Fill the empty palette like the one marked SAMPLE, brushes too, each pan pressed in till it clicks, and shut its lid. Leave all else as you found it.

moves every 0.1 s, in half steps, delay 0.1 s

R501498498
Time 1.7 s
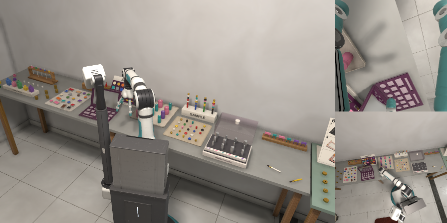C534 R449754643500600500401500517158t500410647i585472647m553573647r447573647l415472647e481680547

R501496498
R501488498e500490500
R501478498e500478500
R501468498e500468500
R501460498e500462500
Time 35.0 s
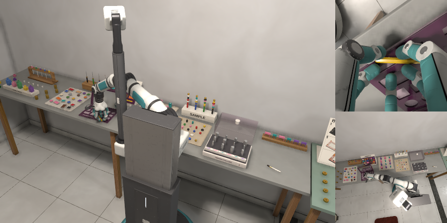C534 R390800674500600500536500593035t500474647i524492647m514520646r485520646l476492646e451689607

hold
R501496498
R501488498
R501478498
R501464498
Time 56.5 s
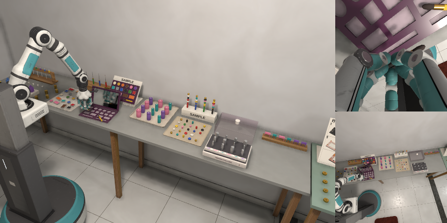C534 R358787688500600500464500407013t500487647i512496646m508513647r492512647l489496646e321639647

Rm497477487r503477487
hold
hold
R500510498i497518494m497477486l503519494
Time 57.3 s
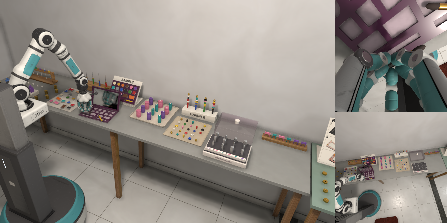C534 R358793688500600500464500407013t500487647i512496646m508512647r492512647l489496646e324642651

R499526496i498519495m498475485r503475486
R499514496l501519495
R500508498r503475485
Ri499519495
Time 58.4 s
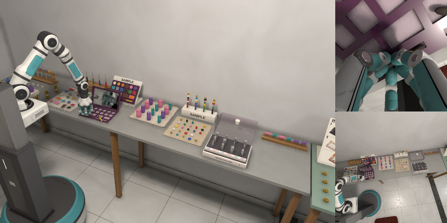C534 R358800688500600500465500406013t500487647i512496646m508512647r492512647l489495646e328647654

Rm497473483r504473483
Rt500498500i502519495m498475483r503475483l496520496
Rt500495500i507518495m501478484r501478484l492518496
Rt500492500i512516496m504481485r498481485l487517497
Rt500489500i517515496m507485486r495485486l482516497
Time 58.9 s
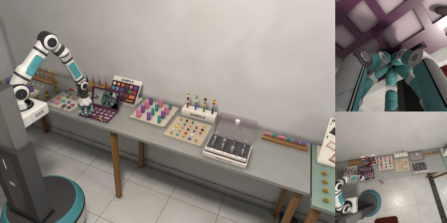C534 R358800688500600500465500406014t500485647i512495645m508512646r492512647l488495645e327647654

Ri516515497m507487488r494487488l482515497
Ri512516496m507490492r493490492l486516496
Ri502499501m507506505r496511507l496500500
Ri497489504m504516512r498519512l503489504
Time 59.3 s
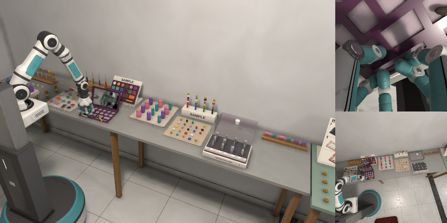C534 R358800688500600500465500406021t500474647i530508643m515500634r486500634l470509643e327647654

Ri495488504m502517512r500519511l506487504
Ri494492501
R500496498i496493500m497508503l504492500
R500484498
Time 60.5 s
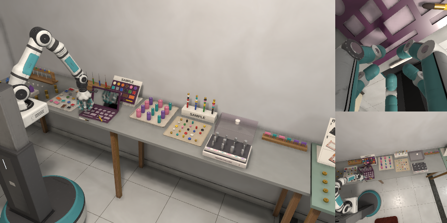C534 R358787688500600500465500406036t500474647i525492646m515521647r485521646l475492646e321639647

hold
R502500500
R512508505503500497500
R526516514511500495500
R541524523521500493500
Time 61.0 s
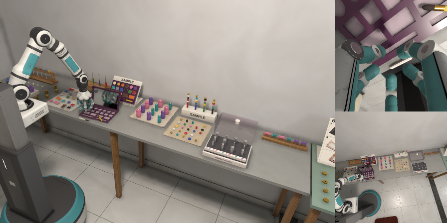C534 R360788689501600502465502407036t500474647i525492646m516521647r485521646l475492646e323640648

R548532527529500491500
R548538525522500490500
R540542519513502493500
R523534511
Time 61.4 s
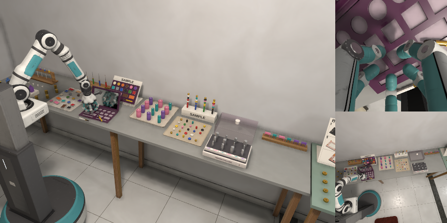C534 R370796695507598518465519408036t500474647i525492646m515521647r485521646l475492646e331646651

R507522504502500500500
R501510504
R501502506
R502498508
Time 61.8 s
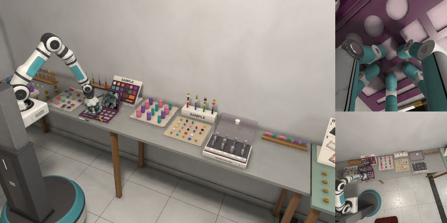C534 R372800697508598519465520409036t500474647i525492646m515521647r485521646l475492646e333649652

R503498512
R506498515
R509498518
R509500520
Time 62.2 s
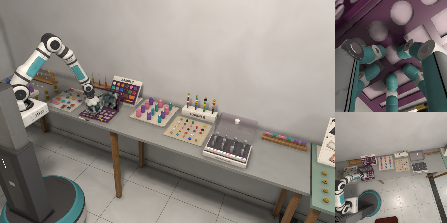C534 R373800699507598519465520409039t500474647i525492646m515523647r485523647l475492646e333650653

R510500522m500495499r500495499
R509502520r500493499
R509502518m500491498
R505496511m500491498r500491498
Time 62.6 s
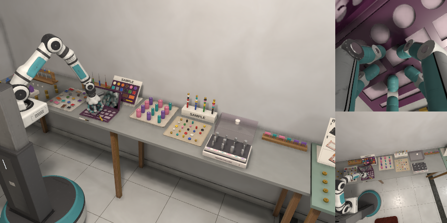C534 R374800702507598518465519408042t500474647i525492646m515526648r485526648l475492646e333651655

R501490506m500490498r500490498
R492476492m500491498r500492498
R482464480500500500500
R465466459494502501500m499501500r500502500
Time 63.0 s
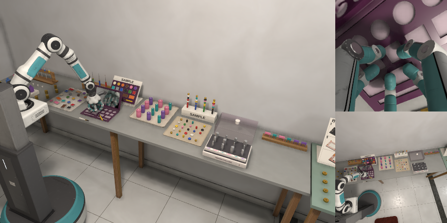C534 R374798703507598519465520409034t500474647i525492646m516518646r484518646l475492646e332649654

R449474445489502505500m500504501r500504501
R439480437483502506500
R438482433479504507500
R449486437481504507500
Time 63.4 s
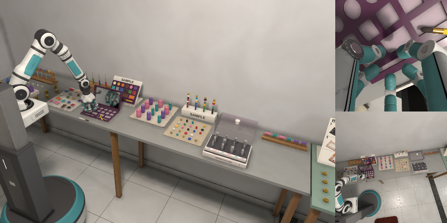C534 R364792692505599511463512408035t500474647i525492646m515520646r484520646l475492646e325642649

R463492443487502505500m500501500r500501500
R479496458493502504500
R488498470495502503500
R494500483
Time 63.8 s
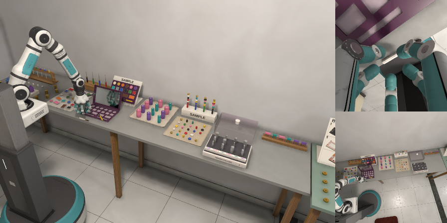C534 R355791680501600501461501408036t500474647i525492646m515521647r484521647l475492646e321638645

hold
hold
R502512500
R501526498
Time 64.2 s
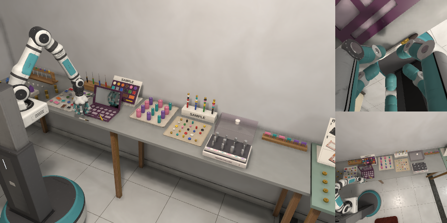C534 R354791678500600500460500408036t500474647i525492646m515521647r484521647l475492646e321638645

R500544498
R500550500
R500540498
R500520498
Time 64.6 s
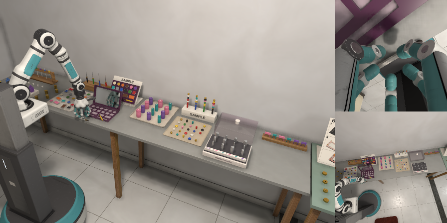C534 R354799678500600500460500408036t500474647i525492646m515521647r484521647l475492646e326643650

R500506498
hold
hold
R500502498t500504500i497501500m498497500r502497500l503501500
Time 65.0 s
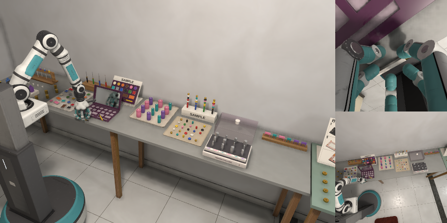C534 R354802678500600500460500408036t500474647i525492646m515521647r484521647l475492646e328645651

R500506498t500507500i494502500m496494500r505494500l506502500
Rt500510500i491503500m494492500r506492500l509503500
R500502498t500506500i490503500m497496500r504496500l510503500
Rt500506500i495502500m496495500r504495500l505501500
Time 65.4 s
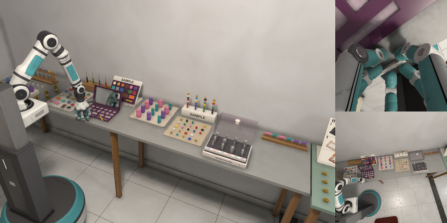C534 R354803678500600500461500408022t500482647i519494647m512516647r489515647l481494647e328646652

R500500498i495502500m498498500r502498500l505502500
R501502498t500503498i497502497m497496497r503496497l503502497
Rt500503498i495502497m496494496r504494496l505503497
R500504498t500501500i498501499m498497499r502497499l502502500
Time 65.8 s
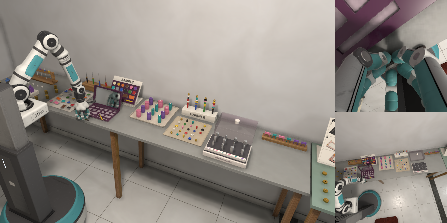C534 R355803678500600500460500408016t500486646i514495646m510514647r490514647l486494646e328646652

Rt500500501i499502501m498497500r502497500l501502501
Rm498497500r502497500
R500502498m498496500r502496500l500502501
R500498500m497496499r502496499l500503501
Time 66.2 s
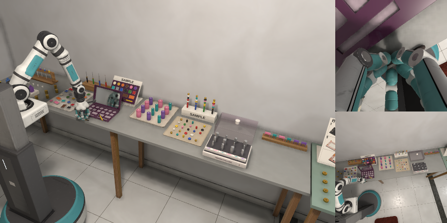C534 R355803678500600500460500408014t500486647i513495647m509513647r491513648l487494646e328646652

R501494504i499503500m497495498r502495498
R504486507
R505476511m498496498r502496498
R507468519l501503499
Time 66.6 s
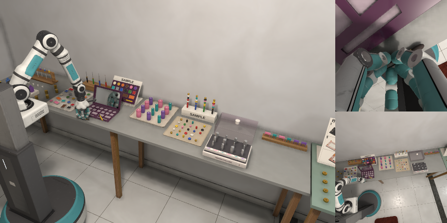C534 R355800680500600500461500408012t500486647i513495648m507512647r492512647l487495648e327644651

R509462527m499496498r502496498
R515464542i499504499l501504498
R520468553r501495497
R518478545i499504498m499495497l501504498
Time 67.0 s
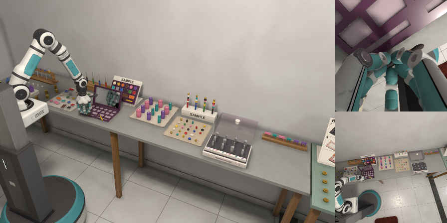C534 R358794687500600500461500408012t500486647i513495648m508512647r492512647l487495647e324642651

R512488530r501495497l501504498
R505494513
R500498502i499505498
hold
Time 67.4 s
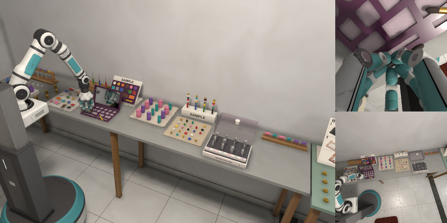C534 R360792693500600500460500408012t500486647i513495647m508512647r492512647l487495647e324643652

Rr501494497l502505498
hold
R500504498m499494497
R500512498i498506499
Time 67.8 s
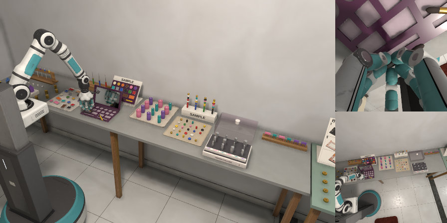C534 R360792693500600500460500408012t500486647i513495647m508512647r492512647l487495646e324643652

R500524498r501493497l502506499
R500534498
R500530498i498506498
R500520498m500493497l502506498
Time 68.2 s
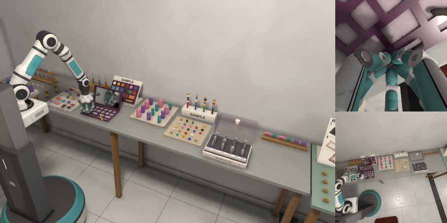C534 R360798693500600499460500408012t500486647i513495647m508512647r492512647l487495647e326646655

R500510498i498507498r501493496
R500508498r501492496
Ri498507497m500493496l502507498
hold
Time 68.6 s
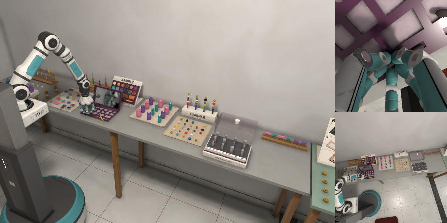C534 R360801693500600500460500408012t500486647i513495647m508512647r492512647l487495647e327648656

R500500498m500492496
Rr500492496
Ri498508498r500491496l502507498
Rt500497500i501507498m501494497r498494497l499506498
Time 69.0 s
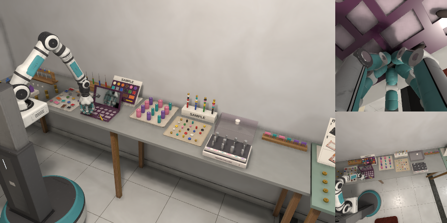C534 R360801693500600500461500408012t500486647i513495647m508512646r492512647l487495647e328648657

Rl498506498
Ri502507498m502495497r497494497l497506498
Rr498494497
Ri502506499r498494497l497506499
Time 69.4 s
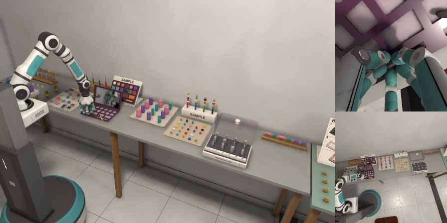C534 R360801693500600500460500408016t500484646i514495645m510513646r490513646l486495645e328648657

Rr499494497
Rt500499500i503506500
Rl497505501
Ri503506501
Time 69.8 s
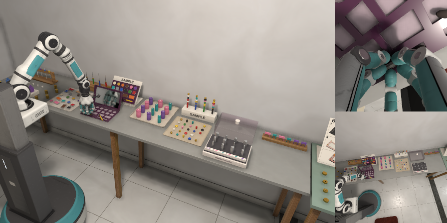C534 R360801693500600500461500408017t500484646i515496645m510513646r490513646l485496645e328648657

Rm500494498
Ri502506500r500494498l499505500
Rt500501499i499503499m499497498r501497498l501502499
Rt500501500i500501500m499499500r501499500l501501500
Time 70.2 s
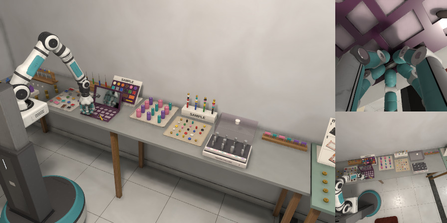C534 R360801693500600500461500408018t500483646i516495647m510513646r489513646l483495646e328648657

hold
Rt500500501
hold
Rt500498500i501500500m501500500r500500499l499500500
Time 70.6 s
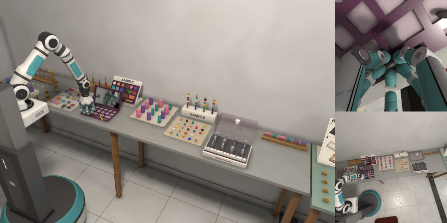C534 R360801693500600500461500408017t500484647i516496647m510513647r490513647l484495647e328648657

Rt500494500i505499500m503504500r498504500l495499500
Rt500490500i509497500m506508500r495508500l491497500
Rm506508500l491497500
Rt500494500i505497500m504506500l494497500
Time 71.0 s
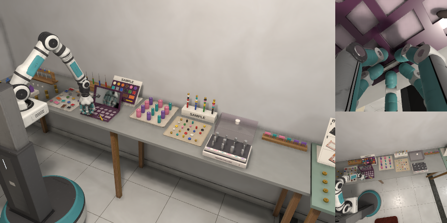C534 R360801693500600500460500408028t500477646i521494646m513517646r487517646l479494646e328648657

Rt500497500m501502500l498498500
Rm500501500
R500496498t500500501
R500494498t500501500
R500486498
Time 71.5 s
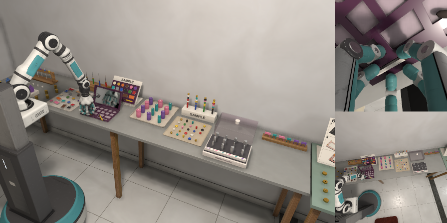C534 R360801693500600500460500408037t500473647i525492646m515521646r485521646l475492646e327648656

R500474498
R500458498
R500448498
R500450498
